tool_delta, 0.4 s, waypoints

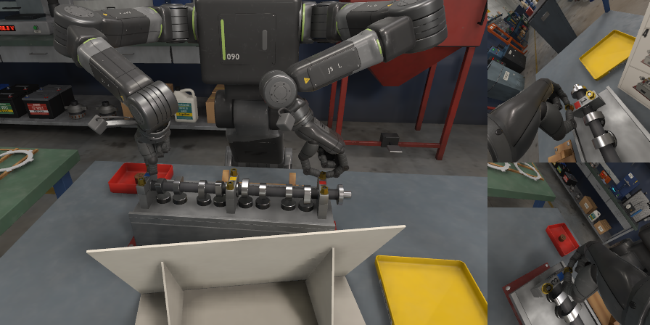R -225 422 698, 0 100 1, -39 0 92, 2, tips 18 33 106, 18 58 108, 7 43 73, -10 40 64, -21 39 58. L 163 422 650, 0 100 1, -99 0 12, 2, tips 17 -34 105, 18 -58 107, 7 -44 72, -10 -40 64, -22 -39 58. Base. Camera 582, -1 50 86, 100 2 0

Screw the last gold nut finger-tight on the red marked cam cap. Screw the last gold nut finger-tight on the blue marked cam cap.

R500499500501500565498t501506497i501493496m500500496r500500496l501501497 L502498500500500565498t501494498i502508497m500500496r500500496l501499496 B500500500
